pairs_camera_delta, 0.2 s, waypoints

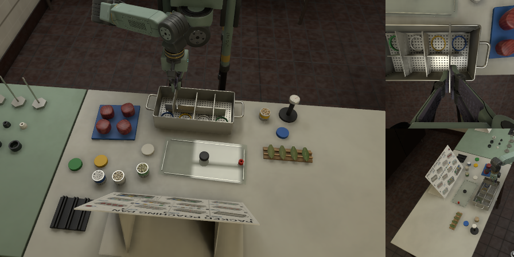R -59 -156 1088, 0 57 82, -99 -9 6, 2. Base. Camera 933, 0 -57 -82

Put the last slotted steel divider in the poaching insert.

position x=+2 y=+11 z=+13 rotation rx=-0.1 ry=+0.0 rz=-0.1 grip=-2 | base forward=+0 left=+0 turn_left=+0.0
